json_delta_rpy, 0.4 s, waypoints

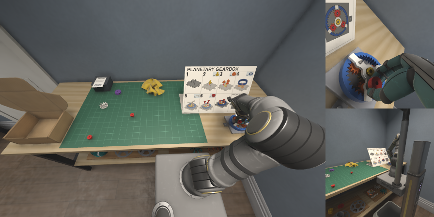R 324 -306 66, 1 1 -100, -3 -100 -1, 18, tips 13 24 104, 20 55 105, 5 54 105. Base. Camera 13 155 615, 61 -2 -79, -4 -100 0

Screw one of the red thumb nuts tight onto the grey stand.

{"arm": {"position": {"x": 0.7, "y": -0.5, "z": 0.2}, "rotation": {"roll": -0.6, "pitch": 0.5, "yaw": -57.6}, "grip": 0.05, "thumb": {"thumb_x": 2.3, "thumb_y": 10.2, "thumb_z": -2.9}, "index": {"index_x": -1.1, "index_y": -6.1, "index_z": -1.6}, "middle": {"middle_x": -0.1, "middle_y": -6.2, "middle_z": -2.4}}}
